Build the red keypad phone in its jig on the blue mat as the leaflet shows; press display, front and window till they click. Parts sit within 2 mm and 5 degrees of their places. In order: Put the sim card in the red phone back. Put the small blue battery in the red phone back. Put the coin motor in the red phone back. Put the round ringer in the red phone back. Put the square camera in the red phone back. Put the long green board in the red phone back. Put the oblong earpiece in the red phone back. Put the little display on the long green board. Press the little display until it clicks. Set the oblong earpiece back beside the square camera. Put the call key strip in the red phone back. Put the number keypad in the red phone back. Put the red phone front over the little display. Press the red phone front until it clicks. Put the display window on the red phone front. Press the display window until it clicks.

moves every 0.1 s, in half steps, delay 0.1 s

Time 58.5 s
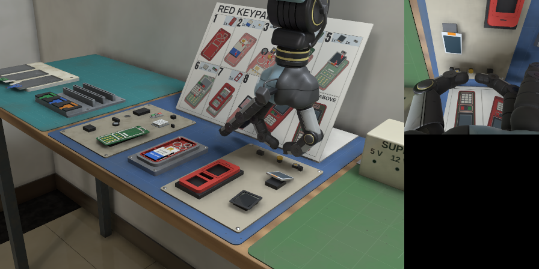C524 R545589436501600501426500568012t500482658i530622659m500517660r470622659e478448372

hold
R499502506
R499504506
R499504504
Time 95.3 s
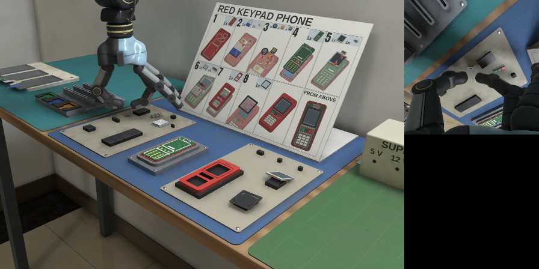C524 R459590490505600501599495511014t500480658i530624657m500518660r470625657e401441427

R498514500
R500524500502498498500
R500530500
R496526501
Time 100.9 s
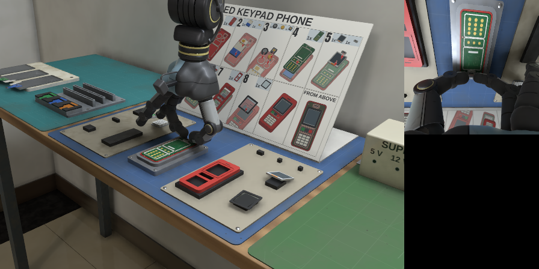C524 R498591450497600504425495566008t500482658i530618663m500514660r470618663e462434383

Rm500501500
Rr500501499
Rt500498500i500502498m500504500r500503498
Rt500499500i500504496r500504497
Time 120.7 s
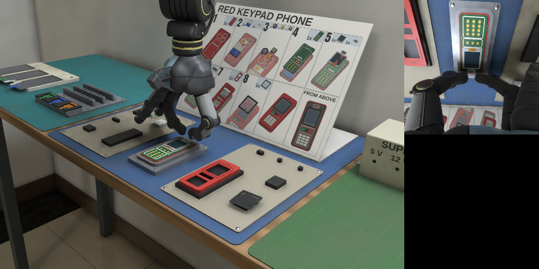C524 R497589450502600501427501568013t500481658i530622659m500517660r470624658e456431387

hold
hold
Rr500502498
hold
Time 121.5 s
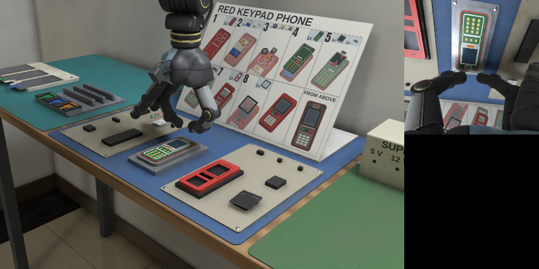C524 R496586453502600501419501559022t500477658i530622659m500521660r470623659e456430386

R459504579498426500500
R458504583500424500500
R458502585500424500500
R460502583500424500500
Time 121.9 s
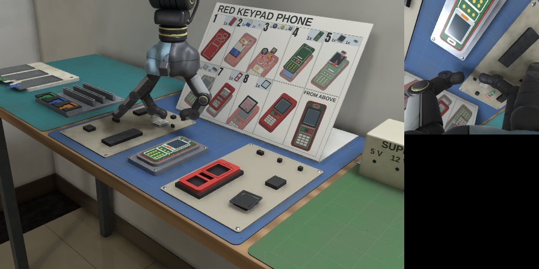C524 R488587469501600501401501511028t500473658i530622659m500525660r470623659e458437391

R458502583500424500500
R458504583502424502500
R463510576502430502500
R471524561502444500500
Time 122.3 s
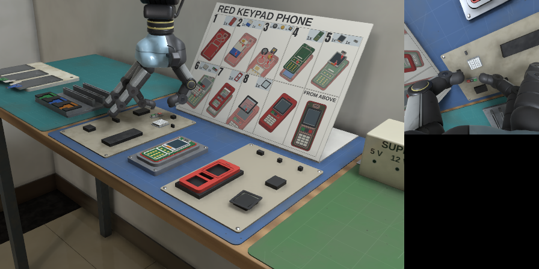C524 R480586486500600501409501457029t500473658i530622659m500525660r470623659e459446397

R478526540502464500500
R487516520500484500500
R497504505
hold
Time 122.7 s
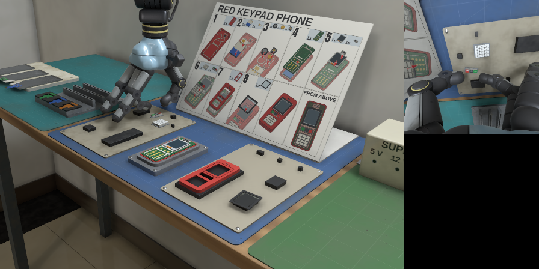C524 R476590493500600501421500438029t500473658i530622659m500525660r470623659e460454401

hold
hold
R496512503
R496524503502500500500
R496528501
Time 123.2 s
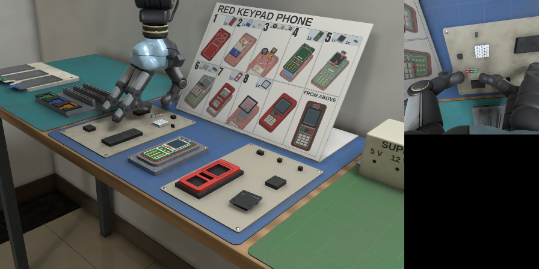C524 R476591493500600501421501439029t500473658i530622659m500525660r470623659e460454402

R498524500
R498514500
hold
hold
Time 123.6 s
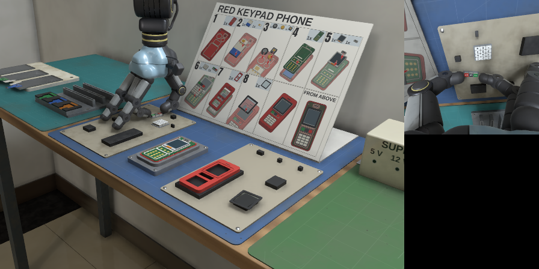C524 R476595493500600502421501439029t500473658i530622659m500525660r470623659e461456403

hold
Rt500505500i500502498m500497500r500502498
Rt500506500m500495500
Rm500495500
Rt500504500i500503497m500495500
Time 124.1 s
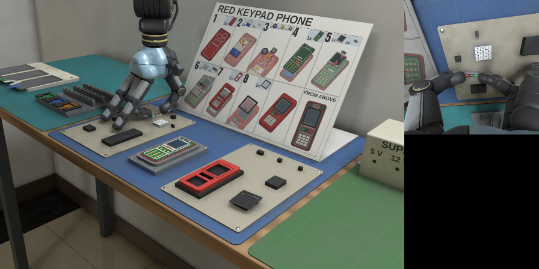C524 R476595493500600502421501439023t500476658i530621660m500523660r470622659e461456403

Rt500499500i500503498m500498499r500502498
Rt500499499i500502499r500501499
R498500502i500500499r500500499
R498492502t500501499i500499501m500498499r500500499
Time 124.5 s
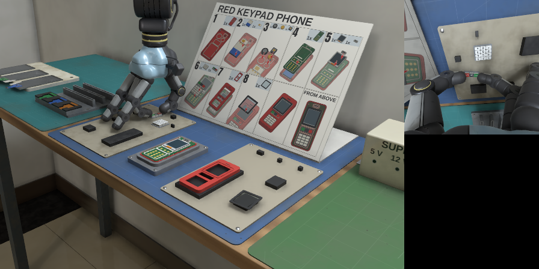C524 R476595493500600502421501439022t500476658i530623659m500522660r470621661e461456403

R498484500r500501499
R498476500i500501499
R500472488500510498500
R503468467500526498500
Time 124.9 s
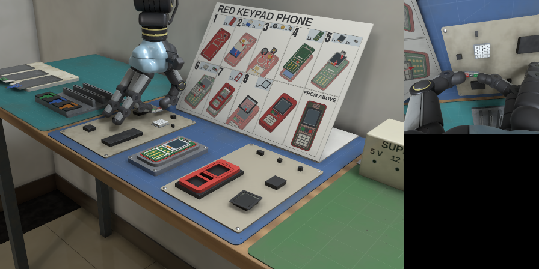C524 R476591493500600502421501439022t500476658i530620661m500521660r470617663e460454402

R509474438498546500500i500499501
R516486415498562500500
R518500400500572500500
R519502396500576500500i500500499
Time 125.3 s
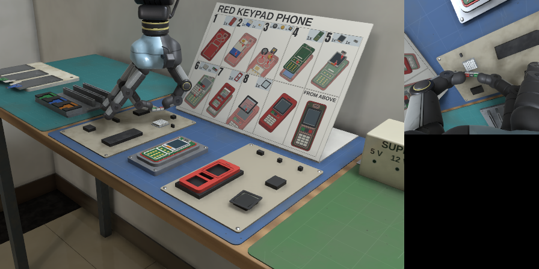C524 R479586479501600502404502471022t500476658i530620661m500521660r470618663e458443396

R519502394498578500500
R517502396498576500500
R515502399500576500500
R517502398500576500500
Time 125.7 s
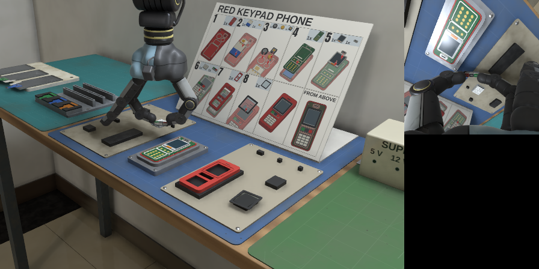C524 R483586458502600502403501525022t500476658i530615665m500521660r470618663e454431388

R517508407498568500500
R511520426498554500500
R505522453498536500500
R503514479
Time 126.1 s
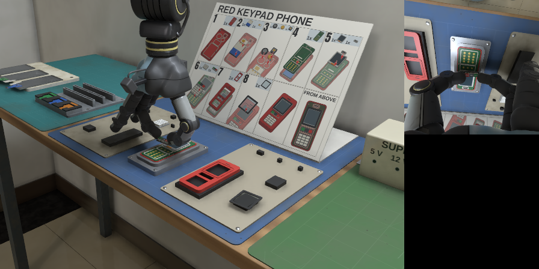C524 R486589440502600501424501565022t500476658i530615665m500521660r470618663e451424384

hold
hold
R498502502500500500500
R498504500
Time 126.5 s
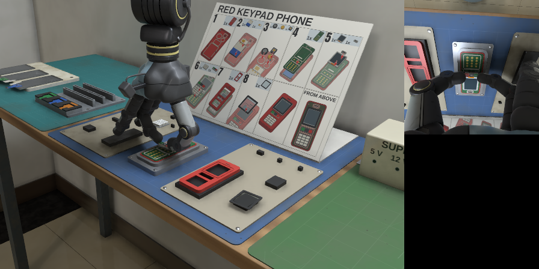C524 R486589438502600501427501568022t500476658i530615665m500521660r470618663e451424384

R500508500
R500510500
R500510500
R498508500
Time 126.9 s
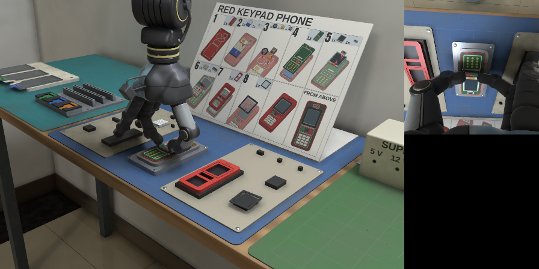C524 R487591438502600501427501568022t500476658i530615665m500521660r470618663e452425384

hold
hold
hold
R498504500500500502500
hold
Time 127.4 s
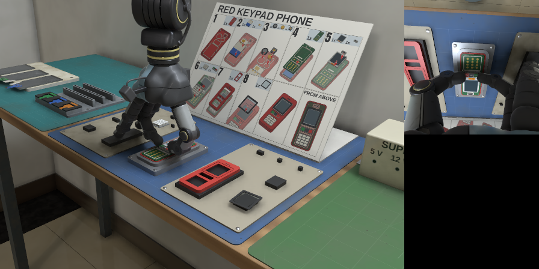C524 R487591438502600501427501568022t500476658i530615665m500521660r470618663e452425384

R498502500500500500500
R498502502
hold
hold
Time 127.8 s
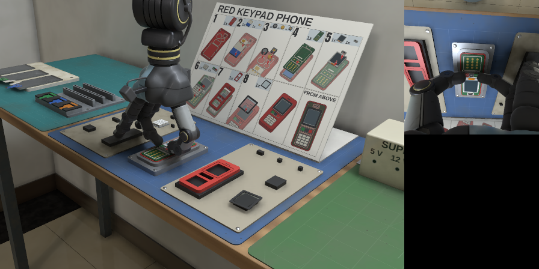C524 R487591438501600501427500568022t500476658i530615665m500522660r470618663e453425384

hold
hold
R498500500i500504497m500499500r500502498
R498498500t500501500i500501499m500499500r500501500
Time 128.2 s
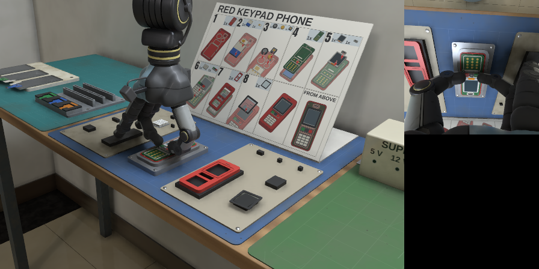C524 R487591438501600501427500568022t500476658i530615665m500522660r470618663e453425384

R498494500t500499500i500501500m500501500
R498492502i500499501r500501499
R498482502t500498500i500499501m500502500
R498476502t500497500i500503497m500503500r500503497
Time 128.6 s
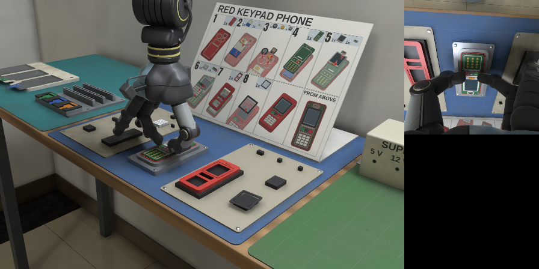C524 R487590438501600501427500568023t500476658i530616664m500522660r470618663e452424383

R498480500t500498500i500506495m500502500r500505496
R498494500r500505495
Ri500508493r500504497
Rr500501499
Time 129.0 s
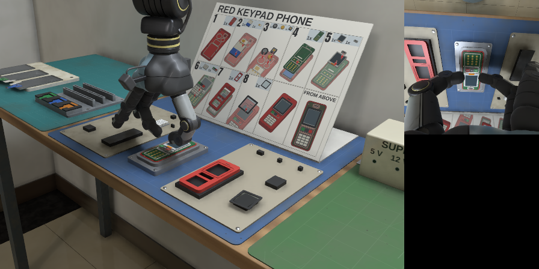C524 R487586438501600501427500568028t500474658i530619662m500524660r470623658e451422381

R497502507t500501500i500504496m500499500r500503497
R494500529i500505496r500503497
R489498560502500502500r500504497
R482500596503500504500m500499500r500505496
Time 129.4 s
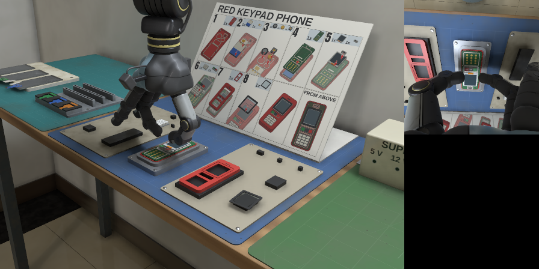C524 R486586440501600501427500568027t500474658i530621660m500524660r470621660e451422382

R477502619503498504500i500501499r500503497
R475508631505498503500
R474514629505500503500
R479522606505500503500r500503498
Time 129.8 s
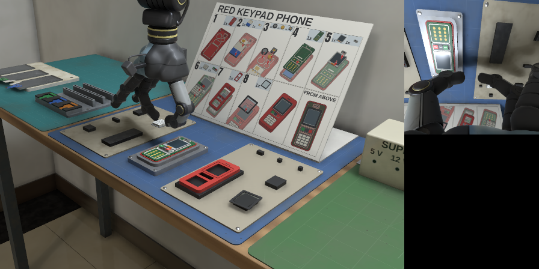C524 R482586462498600503426497567026t500474658i530625657m500523660r470623658e451430392

R484528581
R490522544r500502498
R496510517502500502500
hold
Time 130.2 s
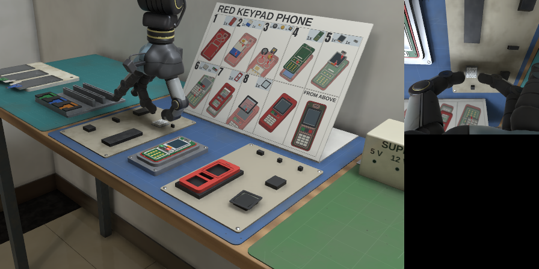C524 R479590480497600504426494567025t500474658i530625657m500523660r470625657e450440401

R500502500502500500500
R498504500
hold
R498502500
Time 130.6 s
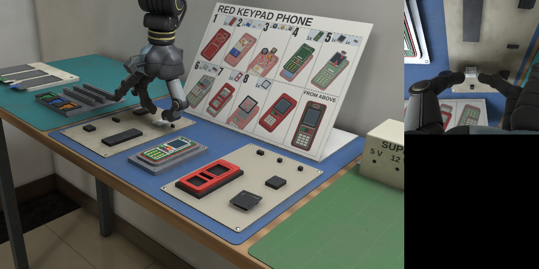C524 R479590480496600506426493567025t500474658i530625657m500523660r470625657e451440401

R498512500
R496524503
R496528503
R498524500
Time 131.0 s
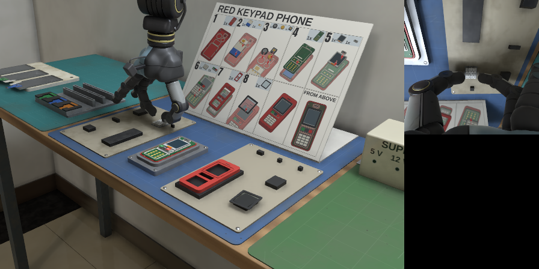C524 R479592480496600506426493567025t500474658i530625657m500523660r470625657e451441401

R498516500
hold
R498502502
hold
